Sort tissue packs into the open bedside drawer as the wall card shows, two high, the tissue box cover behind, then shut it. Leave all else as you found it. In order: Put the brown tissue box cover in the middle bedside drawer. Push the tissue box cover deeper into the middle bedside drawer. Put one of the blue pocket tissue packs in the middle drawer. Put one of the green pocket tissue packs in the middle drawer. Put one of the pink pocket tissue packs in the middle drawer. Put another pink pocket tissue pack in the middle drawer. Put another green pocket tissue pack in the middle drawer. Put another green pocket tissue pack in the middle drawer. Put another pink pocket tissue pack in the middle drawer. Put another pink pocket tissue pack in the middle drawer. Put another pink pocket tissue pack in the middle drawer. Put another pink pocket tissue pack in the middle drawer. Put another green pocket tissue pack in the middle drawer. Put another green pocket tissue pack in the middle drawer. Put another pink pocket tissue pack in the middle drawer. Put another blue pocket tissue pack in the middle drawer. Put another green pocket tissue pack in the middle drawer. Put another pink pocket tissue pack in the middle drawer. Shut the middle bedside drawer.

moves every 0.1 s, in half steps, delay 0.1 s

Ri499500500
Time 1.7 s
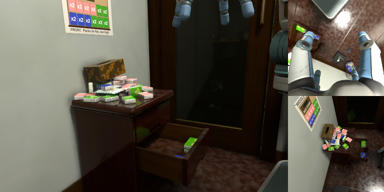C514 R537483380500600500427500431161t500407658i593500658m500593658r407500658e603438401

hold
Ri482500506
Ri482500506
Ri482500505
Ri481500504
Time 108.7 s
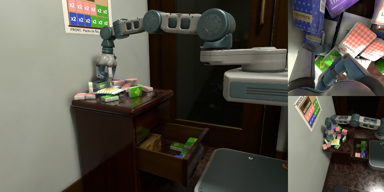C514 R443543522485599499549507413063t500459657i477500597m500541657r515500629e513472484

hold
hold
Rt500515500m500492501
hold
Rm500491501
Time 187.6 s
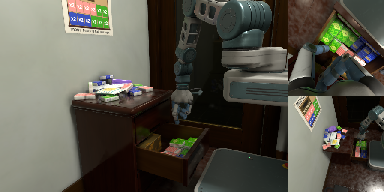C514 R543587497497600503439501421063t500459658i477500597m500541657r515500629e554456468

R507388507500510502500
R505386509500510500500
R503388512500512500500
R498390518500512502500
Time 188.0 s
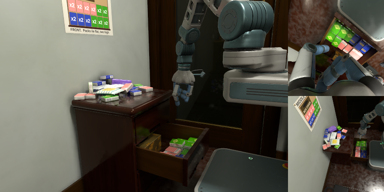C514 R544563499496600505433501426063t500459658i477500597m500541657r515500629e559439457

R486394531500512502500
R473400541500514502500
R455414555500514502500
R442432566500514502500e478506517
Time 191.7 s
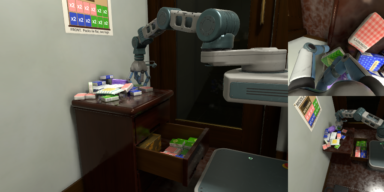C514 R487555559494599512411500454060t500461658i477500597m500540657r515500629e529468494

Rt500505500m500490500
Rm500491499
hold
Rm500494499
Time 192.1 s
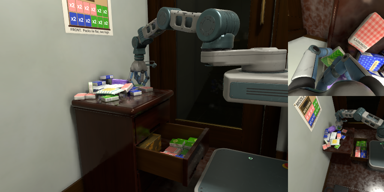C514 R487555559494599512411500454040t500472658i477500597m500531659r515500629e529468494

Rm500496499
Rm500497499
hold
hold
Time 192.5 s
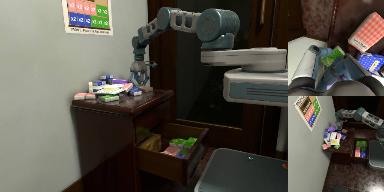C514 R487555559494599512411500454037t500472658i477500597m500528658r515500629e529468494

R500488500
R500472500
R502452498
R504438497
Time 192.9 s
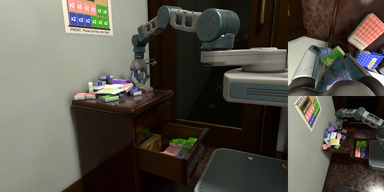C514 R487551559494599512411500454037t500472658i477500597m500528658r515500629e529466494

R511430493
R517428492
R517444490
R513462492
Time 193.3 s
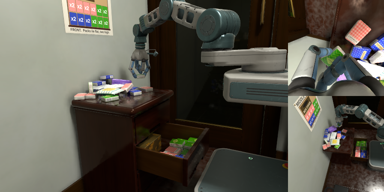C514 R490536558493599512411500454037t500472658i477500597m500528658r515500629e531458491

hold
R502494500
hold
hold
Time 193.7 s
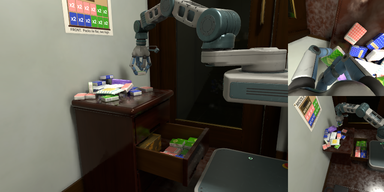C514 R491533557494599512411500454037t500472658i477500597m500528658r515500629e533454489

hold
R510500487500498500500e506498483
R522498470500496500500
R537498446500492500500
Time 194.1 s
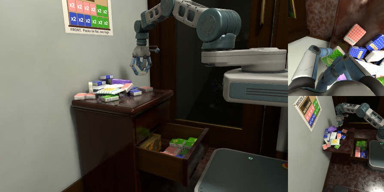C514 R492533555493599512411500453037t500472658i477500597m500528658r515500629e533454488

R551500428500488500500
R563500413500484500500
R565498409500484500500
R565498409498484500500
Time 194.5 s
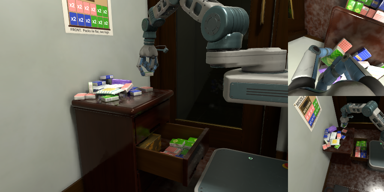C514 R503533539491599512416499445037t500472658i477500597m500528658r515500629e540445474

R563500409498484498500
R563500409498484498500
R563502409498484498500e547468425
R563508409498484500500
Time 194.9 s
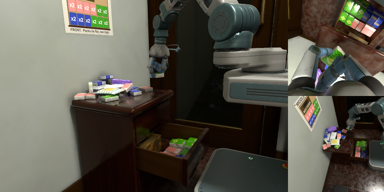C514 R517533520490599511423499436037t500472658i477500597m500528658r515500629e550435458

R561516409498482500500
R557530412498482500500
R550544415498480498500
R541564424498478498500
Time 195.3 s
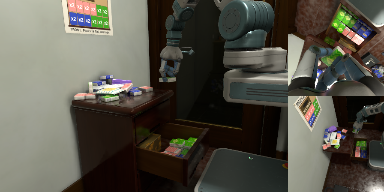C514 R529538501488599509432498426037t500472658i477500597m500528658r515500629e559429445

R532580435498478500500
R518594450498480500500
R509602463500482500500
R499606472500482500500e481560544
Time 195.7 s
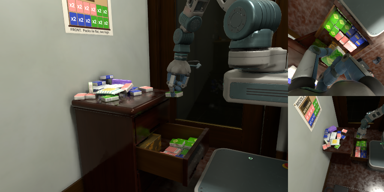C514 R535556488487599506445498417037t500472658i477500597m500528658r515500629e561432445

R492606479500484500500
R488608484500484500500
R487610488500484500500
R487608488502486502500
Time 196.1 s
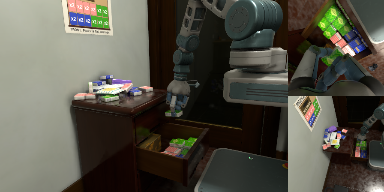C514 R533579484487599503455497411037t500473658i477500597m500528658r515500629e556446456

R487608488502486502500e478592534
R487604492502488502500
R488600497502492500500
R488592503
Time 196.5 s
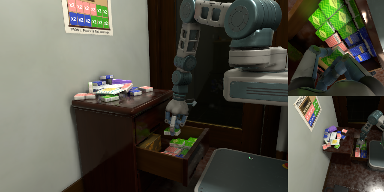C514 R531601482486599502464497407037t500473658i477500597m500528658r515500629e550465464

R489582505
R493570505500500502500
R498558504
R502542498
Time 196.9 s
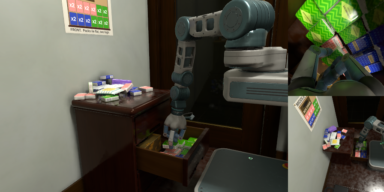C514 R529618483486599502465497406037t500473658i477500597m500528658r515500629e546482469

R507530495
R506514497
R502504500
hold
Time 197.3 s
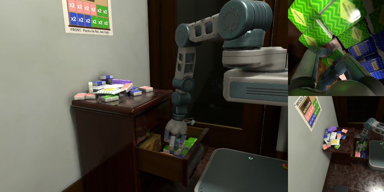C514 R530624482485599502465497406037t500473658i477500597m500528658r515500629e547488470

hold
Rt500486500m500508499
hold
Rm500508499
Rm500508500
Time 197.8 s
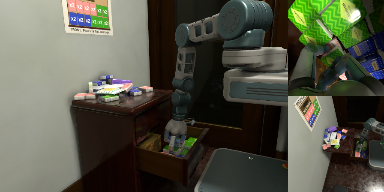C514 R530624482485599502465497406054t500461658i477500597m500534657r515500629e547488470

hold
hold
hold
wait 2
R498498500505504495500
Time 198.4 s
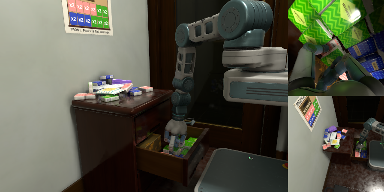C514 R530624482485599502465497406063t500459658i477500597m500540658r515500629e547488470

R496496502510510487500
R494494501516514482500
R492492503519516478500
R490490503521518476500e442504431
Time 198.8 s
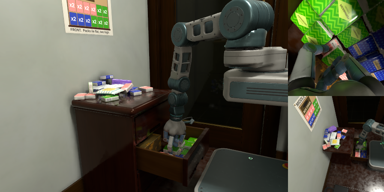C514 R529623482493599509459506409063t500459658i477500597m500541658r515500629e541487465

R489492505521518476500
R495492505517514480500
R501494512512510485500
R513498526507506493500
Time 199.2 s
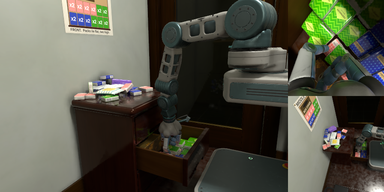C514 R528621484511597522451524416063t500459658i477500597m500541658r515500629e531489454

R523500541
R530500550
R530500550
R528500548
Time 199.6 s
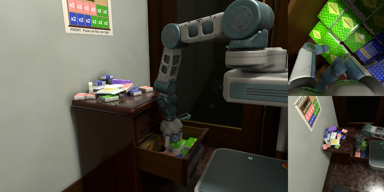C514 R532621491515596524450528418063t500459658i477500597m500541658r515500629e532489458

R528500548e524502531
R523500539
R517498528
R508498515
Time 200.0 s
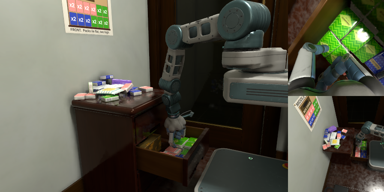C514 R538621501514596524450528418064t500459658i477500597m500541658r515500629e536490465

hold
hold
hold
hold
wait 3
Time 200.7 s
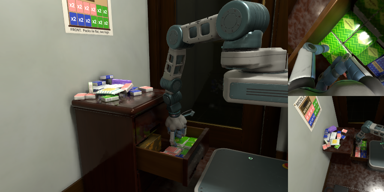C514 R539621502514596524450528418064t500459658i477500597m500541658r515500629e537490467

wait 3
R500488500496500502500
R500470498491500505500
R505444495491506507500
R507424491491512509500
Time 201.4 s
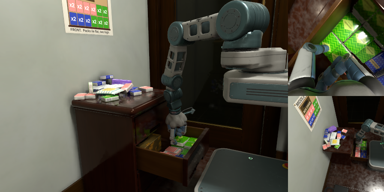C514 R539617502512597521449524417063t500459658i477500597m500541658r515500629e538486468

R514408488491518509500
R520398488493522507500
R516392488495524507500e538402470
R511390489497526508500e537404462
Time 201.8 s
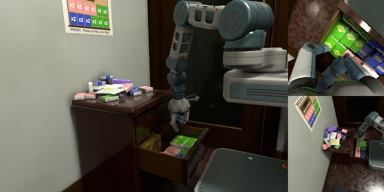C514 R542597499509598515437517424063t500459658i477500597m500541658r515500629e544468467

R505390491495526507500e535412460
R501390492495526507500
R499390494495526507500
R497390494495526507500
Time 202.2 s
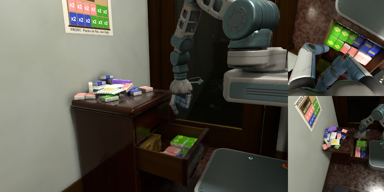C514 R543573497505599512423512437063t500459658i477500597m500541658r515500629e552448458

R497390494495526507500
R495390493495526507500
R484392498493528507500
R471396503493532507500e515462458
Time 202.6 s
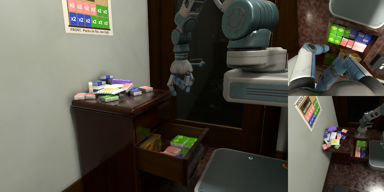C514 R542550496501600509412506452063t500459658i477500597m500541658r515500629e559433447

R452404510495534509500e506476468
R436416516495534511500e493484487
R418436526493534509500e476500511
R406456531493532509500
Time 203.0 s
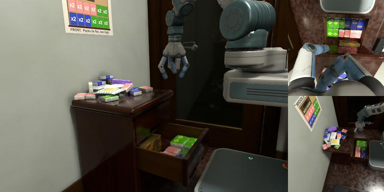C514 R531531498496600507403498475063t500459658i477500597m500541658r515500629e560426439

R397476534495530509500
R395490538497528510500
R393498537497526510500
R395500536497526510500
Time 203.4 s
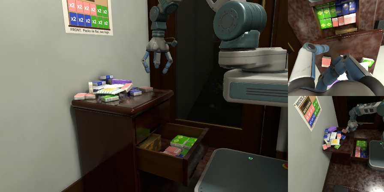C514 R510526505492600504400492496063t500459658i477500597m500541658r515500629e551430446

R395500538497526510500
R395500538497524510500
R397500536499524510500e451542542
R405502533499522510500
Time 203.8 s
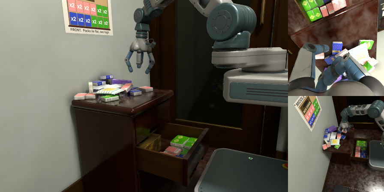C514 R488526513487599504402487515063t500459658i477500597m500541658r515500629e540436457

R429502524499516508500
R455500519499512506500
R477498507
hold
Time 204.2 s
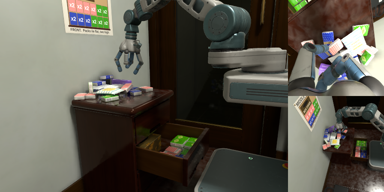C514 R474526517484599504405483526063t500459658i477500597m500541658r515500629e533443464

hold
hold
R488510503500502502500
R473522507500504500500
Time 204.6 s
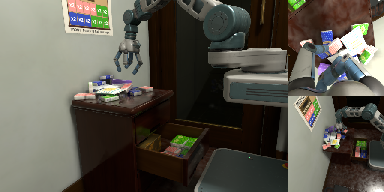C514 R474526518483598505405483526063t500459658i477500597m500541658r515500629e532443464

R454540513500508500500
R444550515500510500500
R452552512500508502500
R469546506
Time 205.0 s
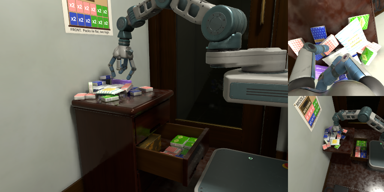C514 R464535520484599505407483532063t500459658i477500597m500541658r515500629e526450468

R488534503502502502500
R500526500
R508518501
R511510505
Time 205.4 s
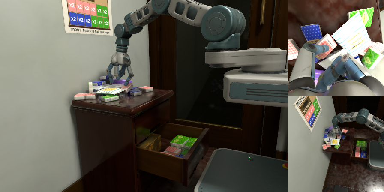C514 R462542521483598506407482533063t500459658i477500597m500541658r515500629e523454470

R515506508
R517502508
R520502502
R523502495e511494491
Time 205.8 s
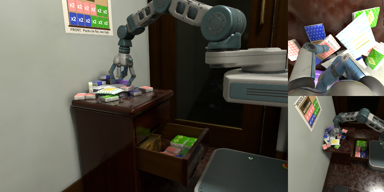C514 R465543522483598506407482533063t500459658i477500597m500541658r515500629e524454471

R525500491e514494486
R525498493
R523498493
R519494492
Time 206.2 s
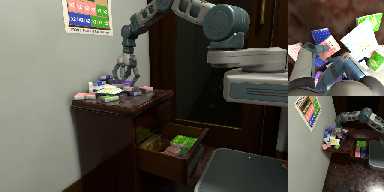C514 R470543521483598506407482533063t500459658i477500597m500541658r515500629e527452469

R515474494498500496500
R513452495497500494500
R523440493494500485500
R531436490493500477500
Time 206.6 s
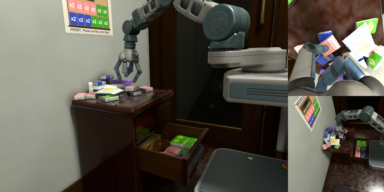C514 R474536519486599505407485533063t500459658i477500597m500541658r515500629e529448467

R529448491492500479500
R521464492494500485500
R512482497497500492500
hold
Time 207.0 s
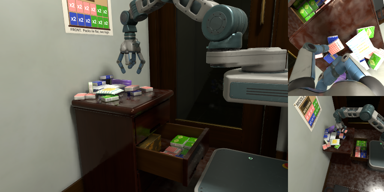C514 R479526517498600500406498533063t500459658i477500597m500541658r515500629e529445466

hold
hold
R500514500500506498500
R500530502500512498500
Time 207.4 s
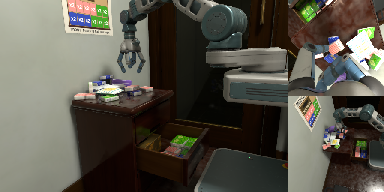C514 R480526517499600500406499534063t500459658i477500597m500541658r515500629e529445466

R500556504500522500500
R500574504500528500500e489534511
R500576504500524500500e486540512
R500566502500516500500
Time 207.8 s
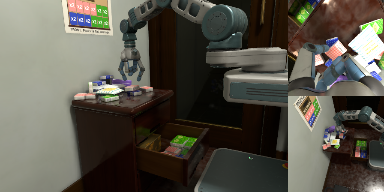C514 R479539518500600500412500548063t500459658i477500597m500541658r515500629e527449468

R500550502
R500538500
R500520500
hold
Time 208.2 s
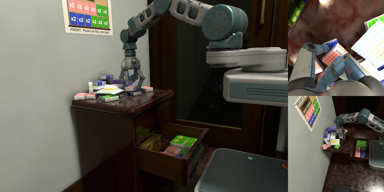C514 R480549518500600500415501553063t500459658i477500597m500541658r515500629e525455470

hold
Rt500511500m500490500
Rt500515500m500491501
Rm500491501
Rm500491500
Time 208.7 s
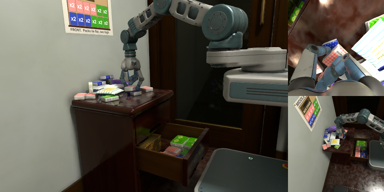C514 R479549518500600500415500552046t500469658i477500597m500534658r515500629e525455470

hold
hold
Rm500496499
hold
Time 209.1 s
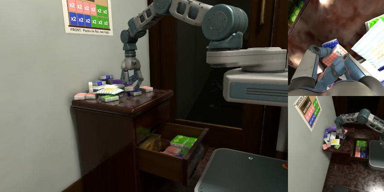C514 R479549518500600500415500552038t500472658i477500597m500529659r515500629e525455470

hold
R500486500
R502470498
R509450495
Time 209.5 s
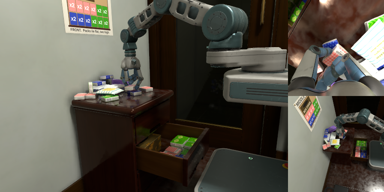C514 R479547518500600500415500552038t500472658i477500597m500529659r515500629e525455470

R515440490
R517448490
R517466490
R509484493
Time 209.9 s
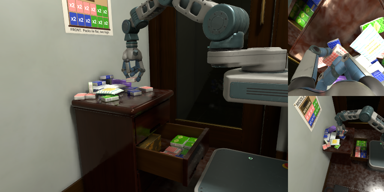C514 R482537516500600500415500552038t500472658i477500597m500529659r515500629e528448466

hold
R500500502
hold
hold
hold
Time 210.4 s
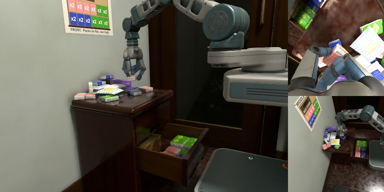C514 R483535516500600500415500552038t500472658i477500597m500529659r515500629e529446465

R511500493500496500500
R526500483500490500500
R546498467500480500500e531478463
R566498454500472500500
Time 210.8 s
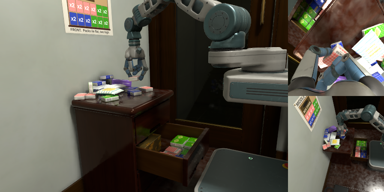C514 R487535513500600500412500548038t500472658i477500597m500529659r515500629e531445464

R579498445500466500500
R583500444500464498500
R584500442500462498500
R582500441500462498500
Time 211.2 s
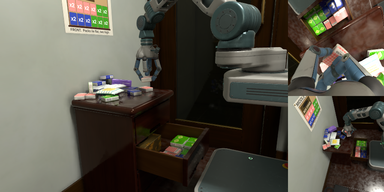C514 R503535502500600500403499525038t500472658i477500597m500529659r515500629e541437453

R577506445500464498500
R570514450500464498500
R564524455500464498500e536488466
R557532461500464498500e529496475
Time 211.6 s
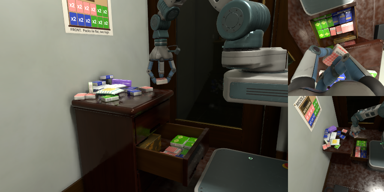C514 R519537491499600501400499498038t500472658i477500597m500529659r515500629e551430443

R548542466500464498500
R540550473500464500500
R531560478500462500500
R522568483500462500500
